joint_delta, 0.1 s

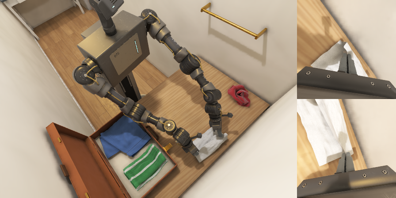R joints 37 -11 -8 58 14 -62 104, 733 -113 844, 54 8 -84, 81 -30 50, 2. L joints 63 1 -67 27 -32 -20 -64, 784 83 844, 57 -22 -79, 33 -82 47, 2. Torso joints 810. Base. Camera 749 -359 1927, -41 28 -87, 74 66 -14

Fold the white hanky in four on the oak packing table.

R504499505478480473523499 L500492503469475511494498 B500500500
